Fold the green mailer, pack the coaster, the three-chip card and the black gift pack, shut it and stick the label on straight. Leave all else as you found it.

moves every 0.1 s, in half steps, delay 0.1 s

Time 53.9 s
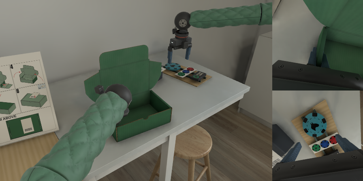C530 R554624536500600500588500548110e672549490 L470637416475585546588500547009e458575268

R479502534500500500500e447508498 L503514505
R492498511e468508499 L503504505
L503500505
hold
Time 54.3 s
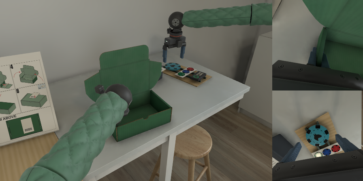C530 R552625540500600499588500548110e668549490 L470637417474584548588500547010e458575268

hold
hold
hold
R499516498
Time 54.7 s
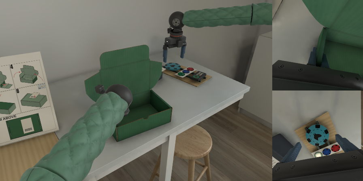C530 R552625539500600500588500548110e669549490 L470637417474584548588500547009e458575267

R498532496
R500540496
R501538497
R502528499
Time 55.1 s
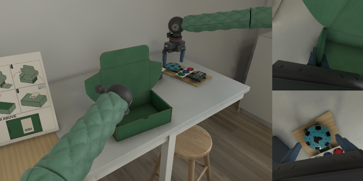C530 R552633539500600500588500548110e667553489 L470637417474584548588500547009e458575267

R501518497
R501508497
hold
hold
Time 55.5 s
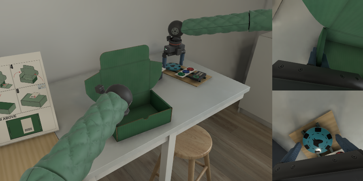C530 R552636539500600500588500548110e667554489 L470637417474584548588500547009e458575267

R501498497
hold
hold
L501498497500500500500
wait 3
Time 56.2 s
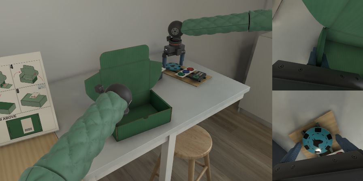C530 R552636539500600500588500548110e667554489 L470636417474584548588500547009e458575267

hold
L501496497500500500500
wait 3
R501496497500500500475 L501498497500500500527
hold
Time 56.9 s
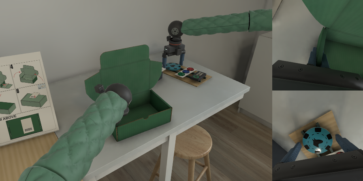C530 R552636539500600500588500548110e667554489 L470636417474584547588500547009e458575267

hold
hold
hold
hold
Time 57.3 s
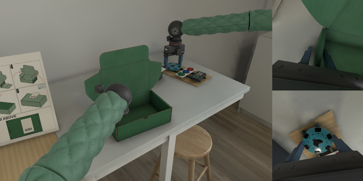C530 R552636539500600500588500548089e667554489 L470636417474584547588500547036e458575267

R499494498502500499494 L501496497501500502500
R499474498 L504480491503498501500
R502448495 L510462481497498499500
R511432478 L515434469487500493500
R522432457 L520414460481500490500
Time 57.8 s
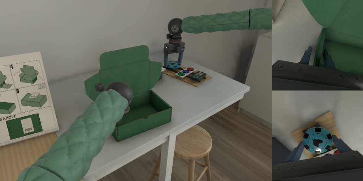C530 R552629539500600501588500548089e670551490 L471631414475585546588500548036e457571265

R539446428e544482502 L517406459478502489500e486446507
R554470401e561488500 L510416463479508491500e488450507
R560482391e566496497 L497432468480530497500e491456505
R561486389497500499500e563498494 L484450474479556502500e492462497
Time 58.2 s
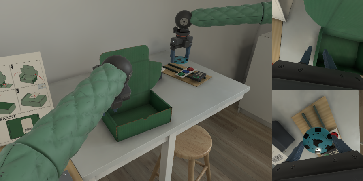C530 R562620521500600501588500548089e687547490 L474613406483593533590502543036e455560263

R559484388e557498493 L474458480480568504500e494466505
R561484384e559498492 L469460480480570504500e495468507
R561484389e552498491 L471464479482568505500e496472509
R559482388e545500490 L471464479482570505500
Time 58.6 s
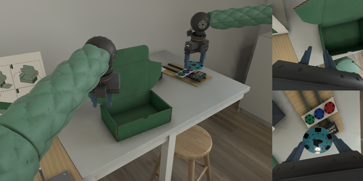C530 R575617497500600501588500548089e703545487 L468604402494597525599508492036e453551262

R543482385e530502493 L471464479480570506500
R523484380e502504499 L472462481480568506500
R484488384e460506510 L472462481482568505500
R446492393e414510518 L471464479482568505500
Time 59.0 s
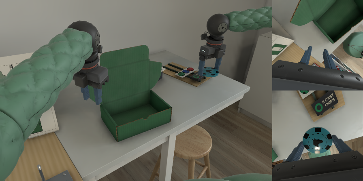C530 R582613472500600501588500548089e705545487 L462596397500599512581507441036e453545265

R413494412e384516520 L472468481485560506500
R397496428e369518517 L478474484487550505500
R390496436e363516511 L488482490492530502500
R390496438e361514503 L498492496496510502500
